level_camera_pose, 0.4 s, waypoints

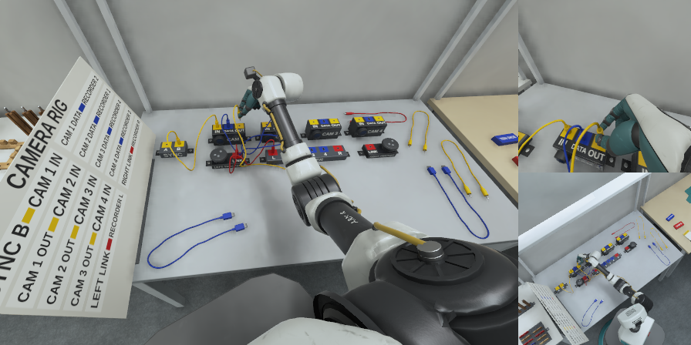R -49 502 640, -56 82 -8, -11 2 99, 0, tips 15 36 125, 16 58 126, 7 45 63, -10 43 57, -22 42 51. Base. Head -29 50. Camera 1403, 2 80 60, 100 -3 0
R488626410444582492489502599000t500500500i500500500m500500500r500500500l500500500 B500500500 E500500

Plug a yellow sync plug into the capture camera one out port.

R488630410438578491489502599000t501509497i501491497
